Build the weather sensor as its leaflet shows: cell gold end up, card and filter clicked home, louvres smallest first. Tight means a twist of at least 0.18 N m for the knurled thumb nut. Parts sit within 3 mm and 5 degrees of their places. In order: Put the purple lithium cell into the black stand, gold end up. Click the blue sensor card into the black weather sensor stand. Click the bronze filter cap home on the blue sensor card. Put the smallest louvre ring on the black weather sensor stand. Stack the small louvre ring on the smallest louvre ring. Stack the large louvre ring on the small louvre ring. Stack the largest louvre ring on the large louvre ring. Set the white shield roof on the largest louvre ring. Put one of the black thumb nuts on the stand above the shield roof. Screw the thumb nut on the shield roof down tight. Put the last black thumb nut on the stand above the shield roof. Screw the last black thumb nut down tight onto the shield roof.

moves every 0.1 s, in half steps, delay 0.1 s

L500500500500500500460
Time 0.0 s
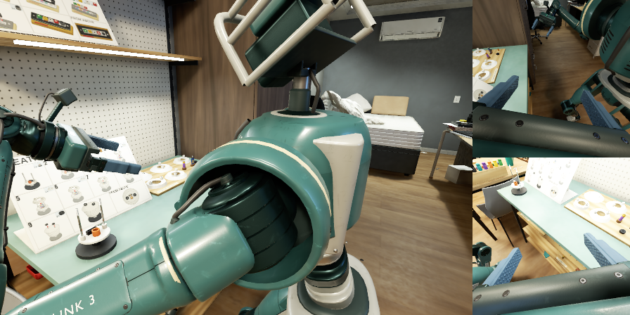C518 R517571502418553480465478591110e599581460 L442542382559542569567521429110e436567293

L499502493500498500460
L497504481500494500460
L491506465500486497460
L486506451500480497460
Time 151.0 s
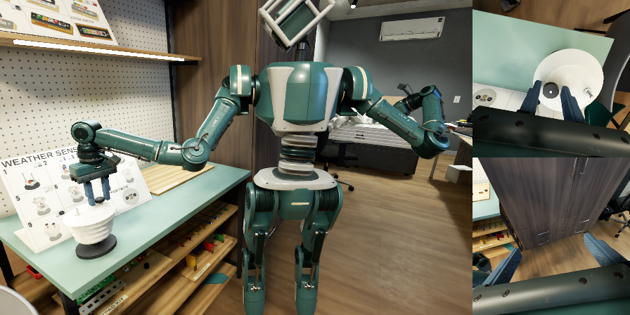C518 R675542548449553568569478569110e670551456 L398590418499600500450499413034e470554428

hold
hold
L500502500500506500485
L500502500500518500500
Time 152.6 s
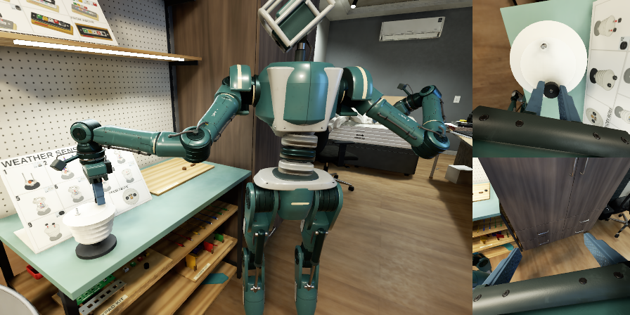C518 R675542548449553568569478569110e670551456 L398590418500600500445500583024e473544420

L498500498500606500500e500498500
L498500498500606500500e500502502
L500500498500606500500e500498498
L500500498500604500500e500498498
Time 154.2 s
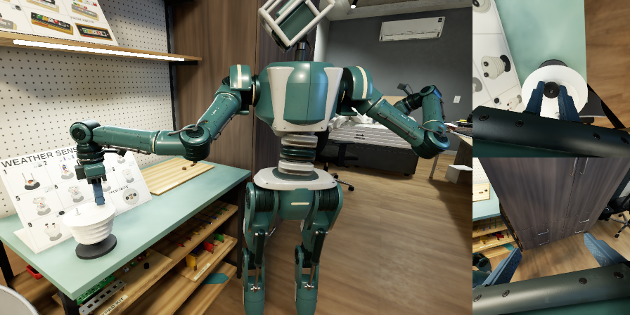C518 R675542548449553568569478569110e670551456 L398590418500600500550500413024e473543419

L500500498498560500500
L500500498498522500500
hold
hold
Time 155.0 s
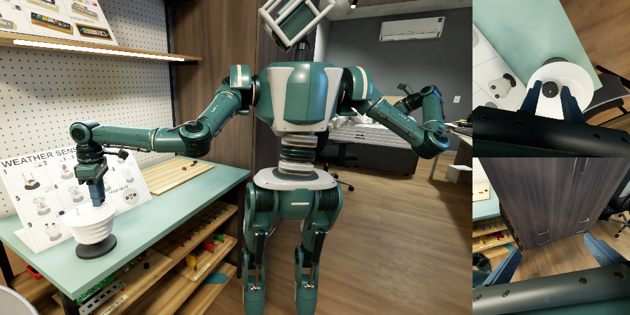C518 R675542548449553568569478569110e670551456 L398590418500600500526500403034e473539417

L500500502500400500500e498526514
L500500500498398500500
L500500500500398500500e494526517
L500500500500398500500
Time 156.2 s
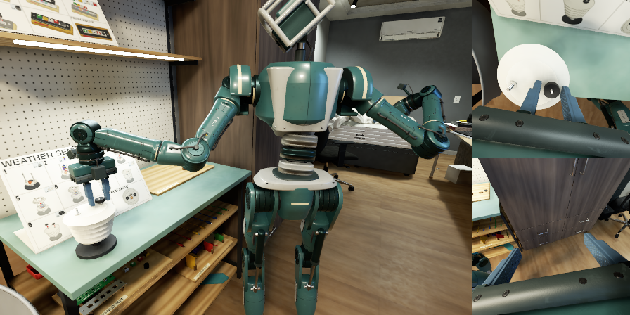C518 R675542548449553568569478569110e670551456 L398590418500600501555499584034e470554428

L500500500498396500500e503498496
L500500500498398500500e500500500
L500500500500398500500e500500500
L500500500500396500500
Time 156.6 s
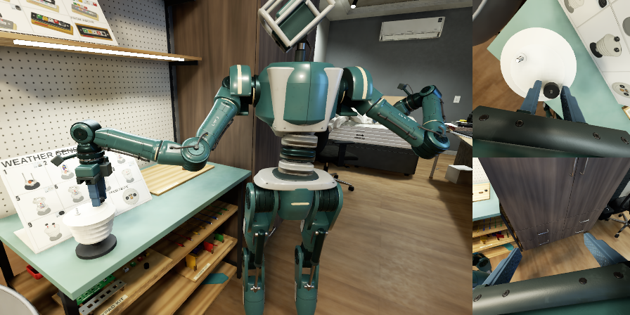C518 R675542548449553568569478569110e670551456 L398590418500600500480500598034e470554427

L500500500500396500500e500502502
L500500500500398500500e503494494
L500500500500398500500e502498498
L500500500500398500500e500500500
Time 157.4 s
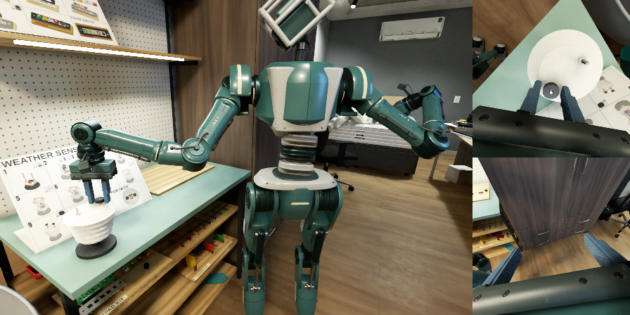C518 R675542548449553568569478569110e670551456 L398590418499600500402499481034e470554428

L500500500500396500500e498500500
L500500500500398500500
L500500500500398500500
L500500502500404500500
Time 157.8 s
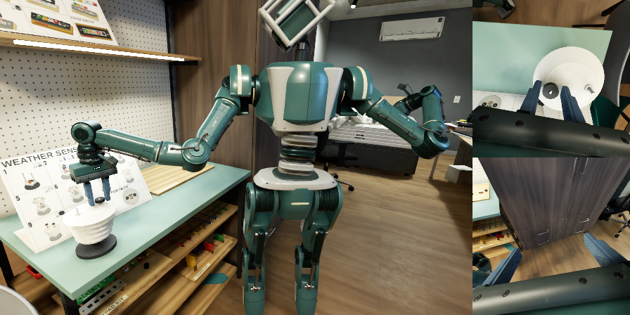C518 R675542548449553568569478569110e670551456 L398590418499600500443499418034e470555428

L500500500500442498500
L500500500500480498500
L500500500
hold
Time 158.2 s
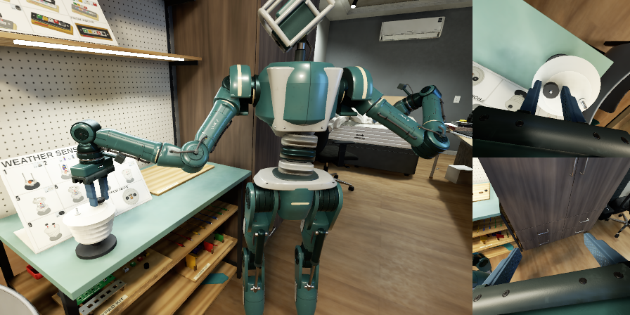C518 R675542548449553568569478569110e670551456 L398590418500600500477500403034e468557431

L500500500500502500485
L500500500500506500500
L500500500500518500500
L500500498500550500500e507492489
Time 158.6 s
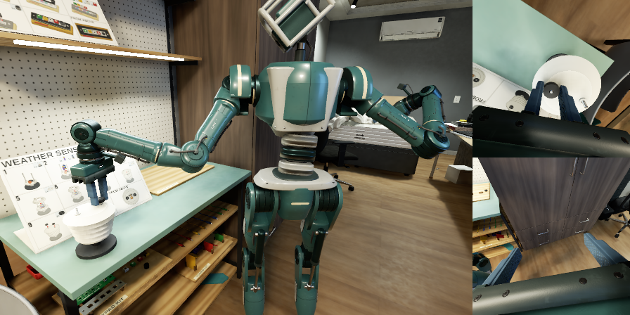C518 R675542548449553568569478569110e670551456 L398590418500600500473500404027e468557431

L500500498500584500500
L500500498500600500492
L500500498500604500500e511476476
L500500498500602500500
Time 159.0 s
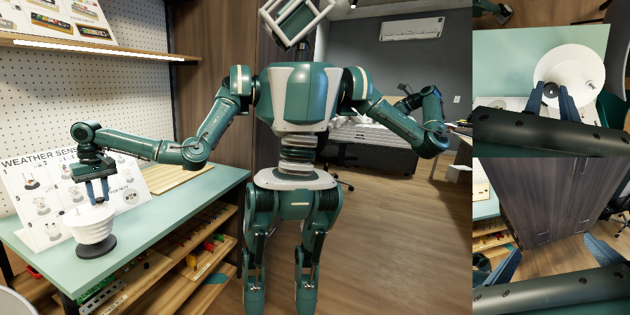C518 R675542548449553568569478569110e670551456 L398590418500600500422500438026e470553427

L500500498500602500500
L500500498500602500500
L500500498500604500500e506476483
L500500498500604500500
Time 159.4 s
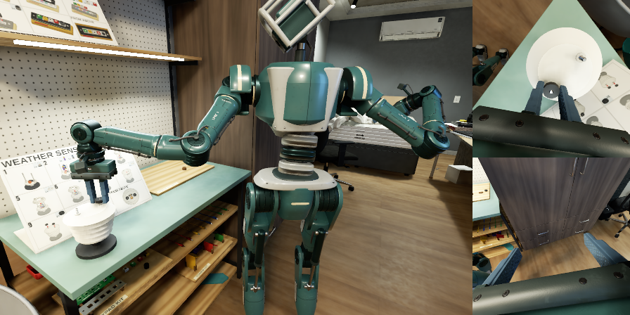C518 R675542548449553568569478569110e670551456 L398590418500600500401500511026e472548422

L500500498500602500500e502482488
L500500498500602500500e501494496
L500500498500604500500e502494498
L500500498500602500500e500500500
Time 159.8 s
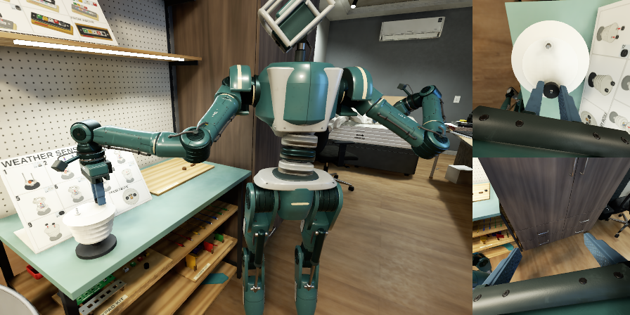C518 R675542548449553568569478569110e670551456 L398590418500600500437500578026e472544420

L500500498500602500500e500498498
L500500498500604500500e500504502
L500500498500602500500e500500500
L500500498500602500500e500502502
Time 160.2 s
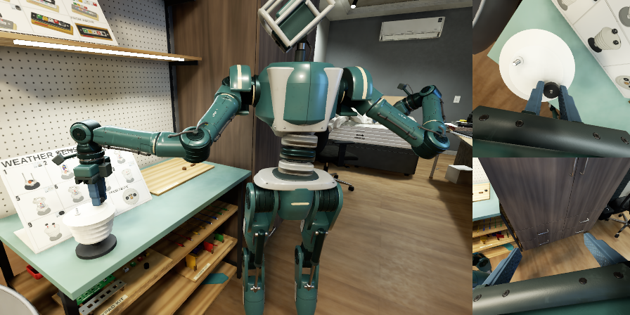C518 R675542548449553568569478569110e670551456 L398590418500600500510500600026e472544420

L500500498500602500500e500498500
L500500498500602500500e500498500
L500502498500602500500e500498498
L500502498500604500500e498502500
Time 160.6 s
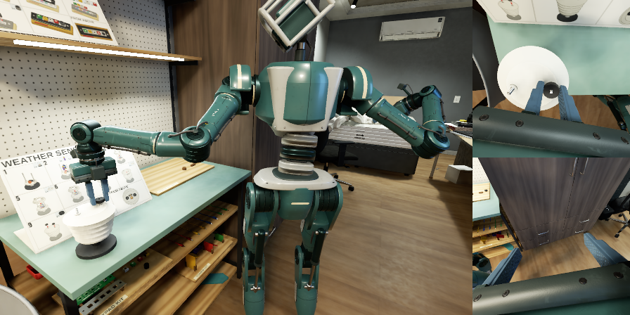C518 R675542548449553568569478569110e670551456 L398590418500600500577500564026e472544420

L500502498500604500500e498500500
L500502498500602500500e498502502
L500502498500602500500e498500500
L500502498500602498500e498502500
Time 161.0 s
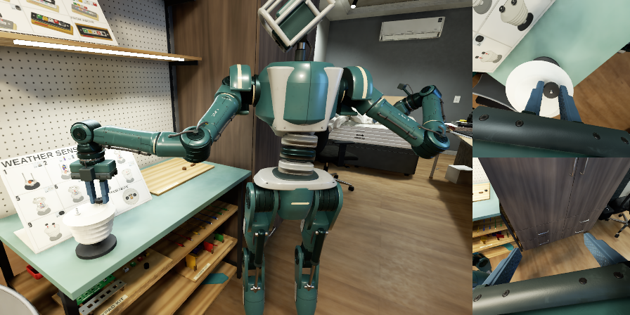C518 R675542548449553568569478569110e670551456 L398590418500600500600500492026e473544420

L500502498500602498500e498500500
L500502498500604500500
L500502498500604500500e503480490
L500502498500602500500
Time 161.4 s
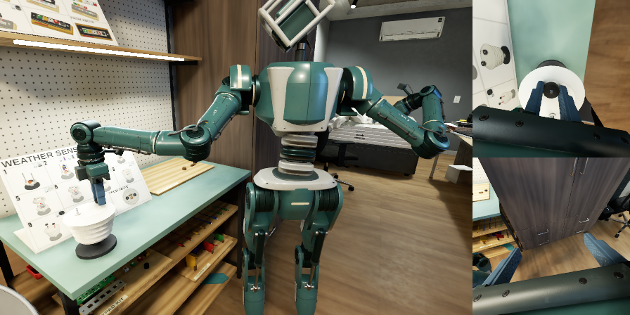C518 R675542548449553568569478569110e670551456 L398590418500600500565500424026e473543419

L500502498500596500500e501488494
L500502498500560500500
hold
hold
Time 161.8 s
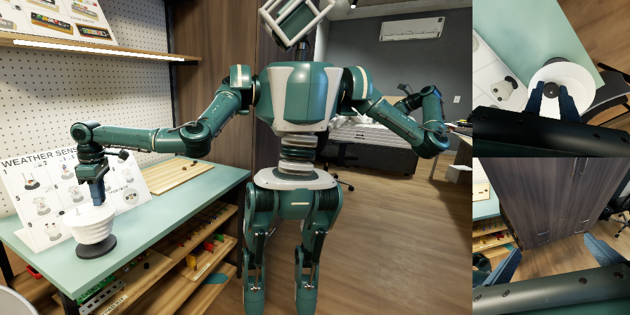C518 R675542548449553568569478569110e670551456 L398590418500600500515500401026e473540418

hold
L500500498500494500510
L500502498500482500509
L500502498500446500500e497518508
L500500500500410500500
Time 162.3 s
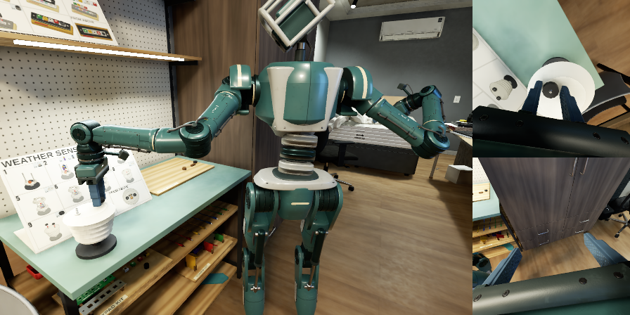C518 R675542548449553568569478569110e670551456 L398590418500600500520500402036e473540418

L500498502500394500500e496526515
L500500502500392500500
L500502502500392500500e492528519
L500500500500392500500
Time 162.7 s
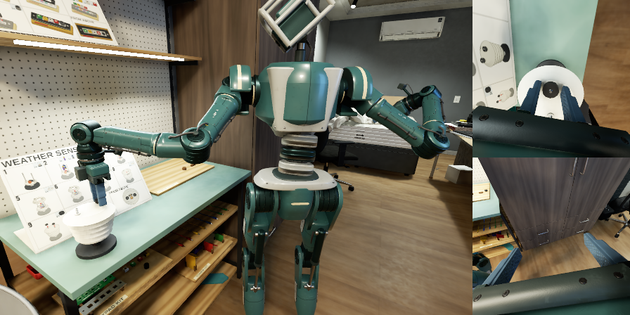C518 R675542548449553568569478569110e670551456 L398590418500600500581500442035e472546421

L500500500500392500500e491530523
L500500500500392500500
L500500502500392500500e489528526
L500500500500392500500e494514513
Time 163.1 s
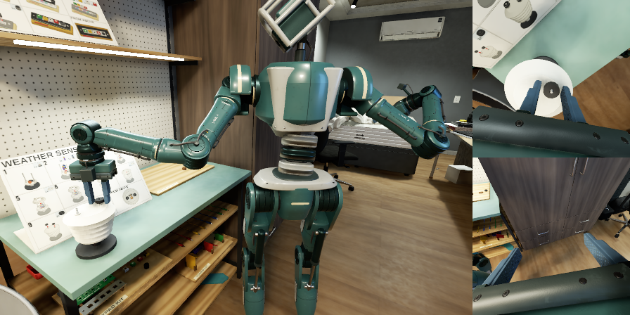C518 R675542548449553568569478569110e670551456 L398590418500600500598500519035e471552425

L500500500500392500500
L500500498500394498500e498502502
L498500502500394500500e499494496
L500500500500392500500
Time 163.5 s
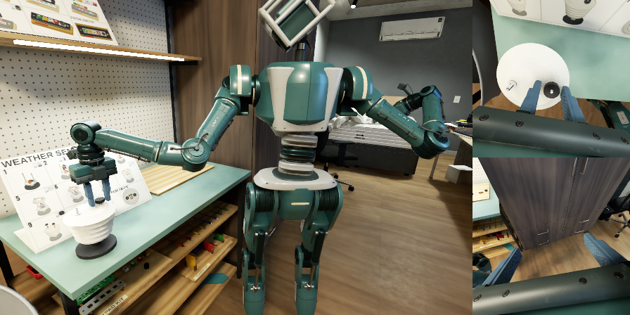C518 R675542548449553568569478569110e670551456 L398590418500600501553499585035e470554428

L502500500500392500500e500504502
L500502500500392500500e501496494
L500500500500392498500
L500500500500392500500e498500500
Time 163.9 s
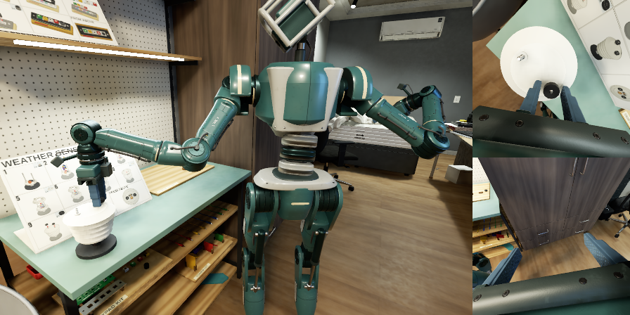C518 R675542548449553568569478569110e670551456 L398590418500600501475499597035e470554427

L498500500500392500500e503494494
L500500498500392500500
L500500500500392500500e498502502
L500500502500392500500e501496496
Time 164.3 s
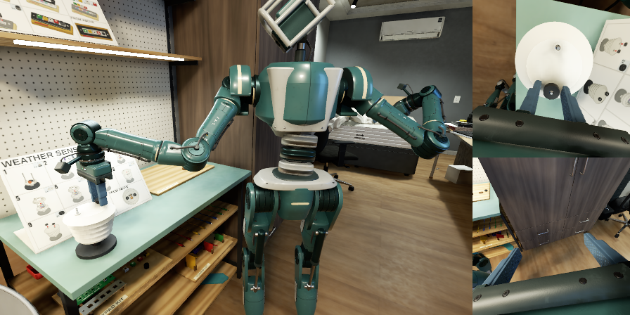C518 R675542548449553568569478569110e670551456 L398590418499600500412499548035e470555428

L500500500500392498500e500500500
L500500500500392498500e498502502
L500500500500392500500e500498498
L500500500500392500500e503494496
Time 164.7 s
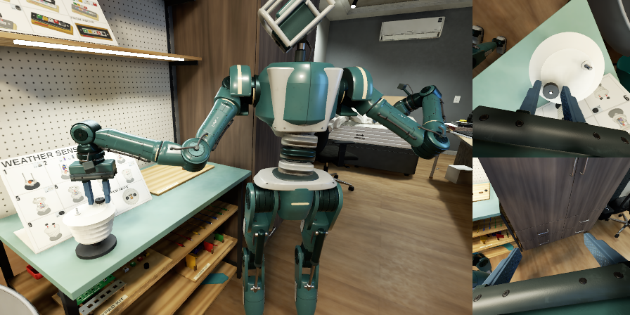C518 R675542548449553568569478569110e670551456 L398590418500600500405500468035e470554428

L500500500500392500500
L500500500500400500500
L500500502500438500500
L500500500500478498500
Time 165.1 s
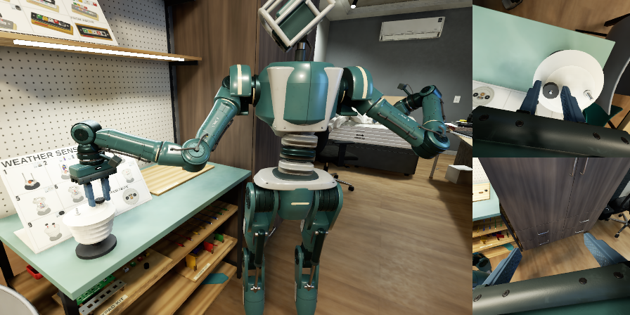C518 R675542548449553568569478569110e670551456 L398590418499600500456500410035e470556429

hold
hold
L500500500500506500484
L500500500500518500500
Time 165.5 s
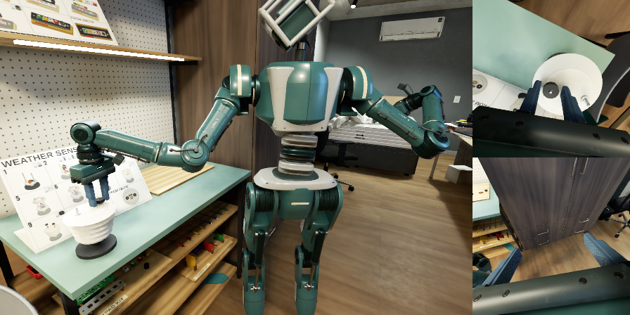C518 R675542548449553568569478569110e670551456 L398590418500600500465500406035e469556430

L500500500500554500500
L500500498500590502500
L500500498500604502500
L500500498500608500493
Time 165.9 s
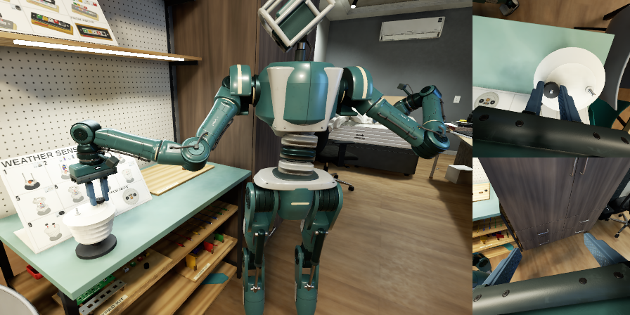C518 R675542548449553568569478569110e670551456 L398590418500600500433500426025e470553427

L500500498498608500504e507474479
L500500498498608500500
L500500498500608500500
L500500498500608500500e504480487
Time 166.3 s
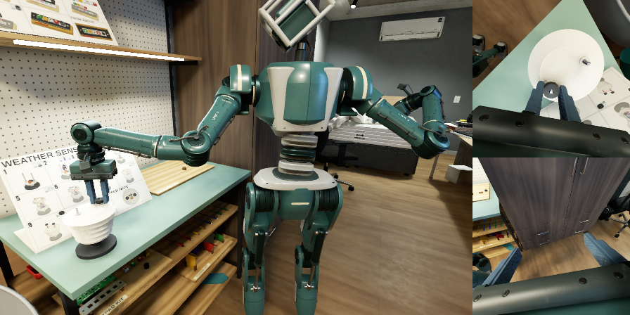C518 R675542548449553568569478569110e670551456 L398590418500600500400500499025e472547422

L500500498500610500500e502496498
L500500498500608500500e500498498
L498500498500608500500e500500500
L498500498500608502500e500500500
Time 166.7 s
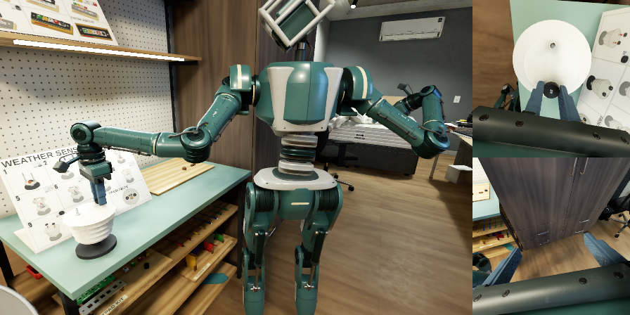C518 R675542548449553568569478569110e670551456 L398590418500600500431500572025e473544420

L498502498500608502500e500502502
L498502498500608500500e500498500
L498502498500608500500e498500500
L498502498500608500500e500500500
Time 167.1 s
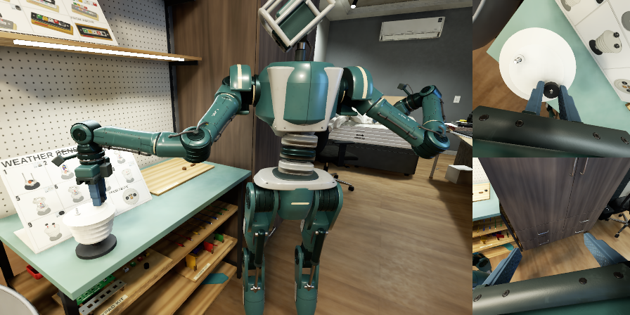C518 R675542548449553568569478569110e670551456 L398590418500600500505500600025e472544420

L498502498500608500500e500502502
L498502498500608500500e500498500
L498502498500610500500e500502500
L498502498500610500500e500500500
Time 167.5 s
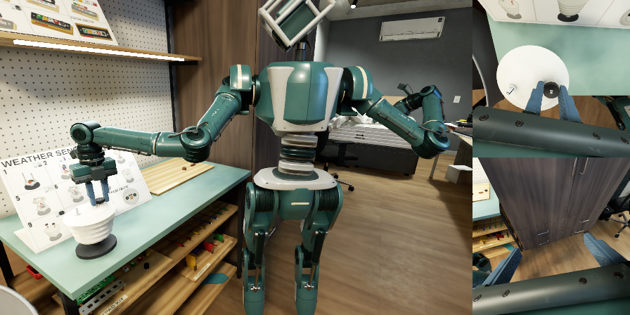C518 R675542548449553568569478569110e670551456 L398590418500600500576500565025e472544420

L500502500500608500500e500502502
L500502500500608500500e500500500
L500502500500608500500e500502500
L500502498500608500500e500498498
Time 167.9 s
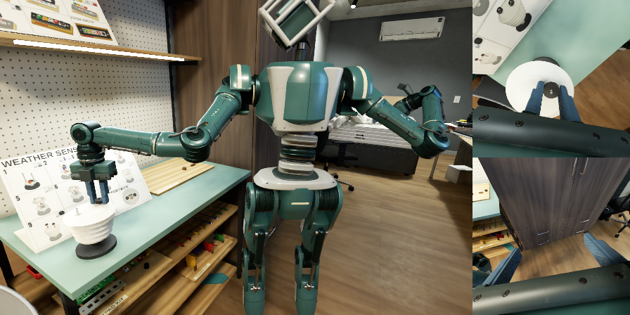C518 R675542548449553568569478569110e670551456 L398590418500600500599500488025e472544420

L500502500500608500500e500502500
L500502498500608500500e499494496
L500502498500606498500
L500502498500600500500e501480490
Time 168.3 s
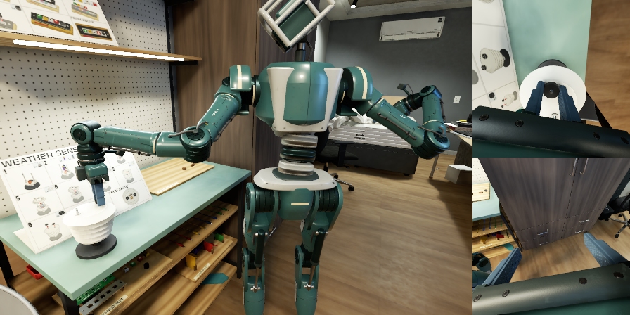C518 R675542548449553568569478569110e670551456 L398590418500600500559500420025e473543419

L500502498500562500500
L500502498500522500500
hold
hold
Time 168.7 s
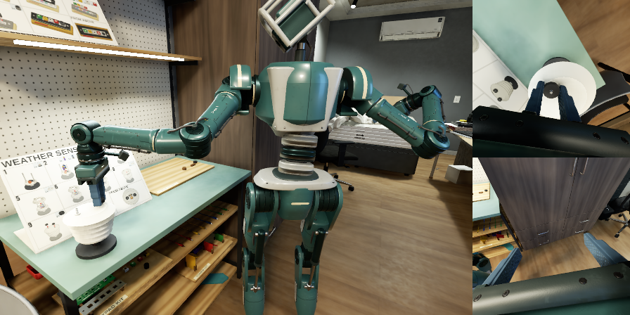C518 R675542548449553568569478569110e670551456 L398590418500600500515500401025e473541418

L500502498498498500510
hold
hold
hold
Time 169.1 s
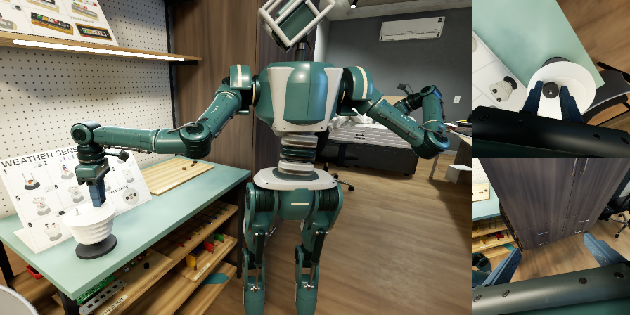C518 R675542548449553568569478569110e670551456 L398591418500600499515499401035e473541418

hold
L500498500502494500500
L500498500502484500500
L500500500500450500500
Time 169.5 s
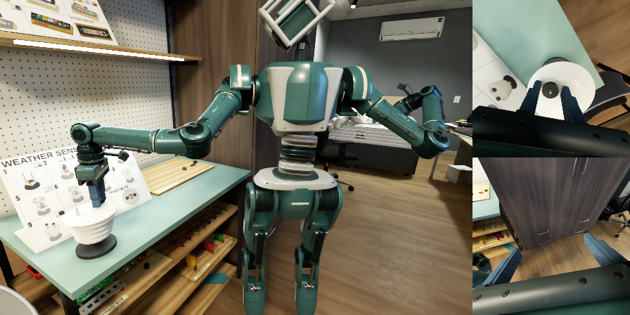C518 R675542548449553568569478569110e670551456 L398591418500600500519500402035e473541418

L500500502500416500500e497520510
L500500502500400500500
L500500500500398498500e494526517
L500500500500398500500
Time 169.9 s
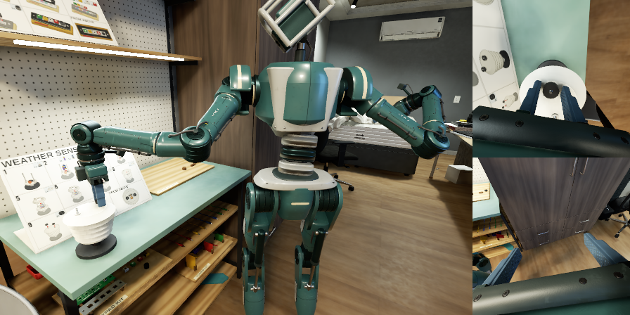C518 R675542548449553568569478569110e670551456 L398591418500600500573500431035e473544420

L500502500500398500500e494526519
L502500500500396500500
L500500500500396500500e493526521
L500500500500398498500
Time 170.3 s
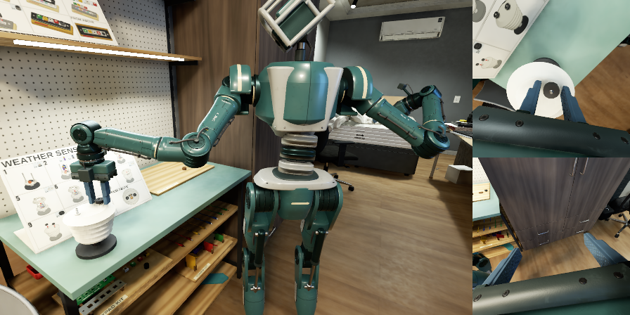C518 R675542548449553568569478569110e670551456 L398590418500600500600500502035e472549423

L500500500500398498500
L500500500498396500500
L500500500498398500500e499508504
L498500500500398500500
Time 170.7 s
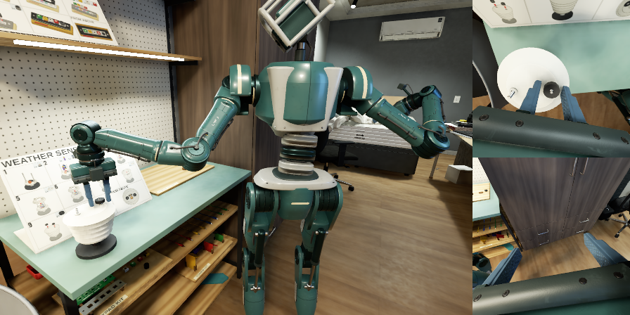C518 R675542548449553568569478569110e670551456 L398591418500600500569500572035e470554428

L500500500500398500500e500498498
L500500502500398500500
L500500500500398500500e502500500
L500500500500396500500e503494494
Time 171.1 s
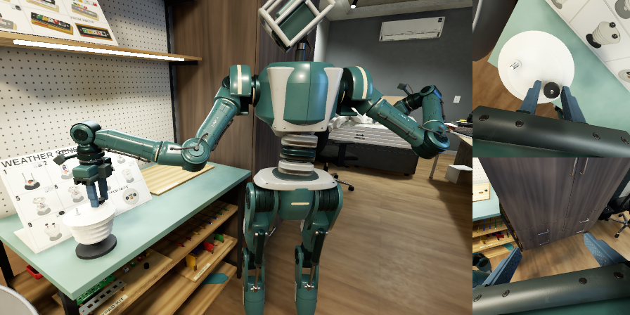C518 R675542548449553568569478569110e670551456 L398590418500600501499499600035e470555428

L500500498500396500500
L500500500500398500500e500502502
L500500502500398500500e501496496
L500500500500398498500e501496496
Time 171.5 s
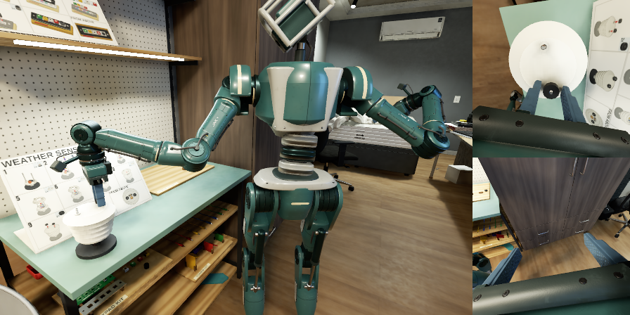C518 R675542548449553568569478569110e670551456 L398590418500600501429499571035e470555428

L500500500500396500500e500498498
L500498500498398500500e500500500
L500500500500406500500e498502502
L500500500500440500500
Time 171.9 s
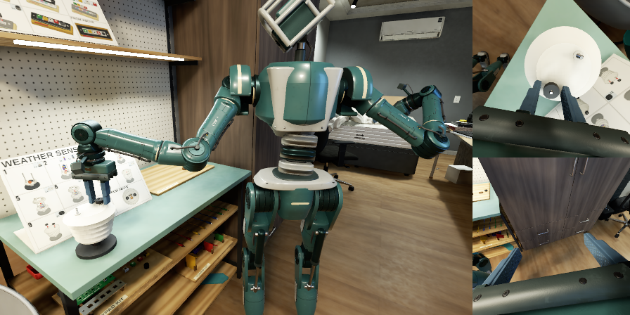C518 R675542548449553568569478569110e670551456 L398590418499600500400499501035e470554427

hold
hold
hold
L500500500500500500465
hold
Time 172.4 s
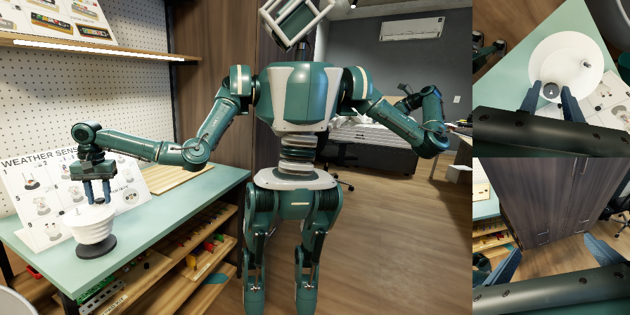C518 R675542548449553568569478569110e670551456 L398590418499600500401499484035e470555428

hold
hold
hold
hold
L500500500500504500500
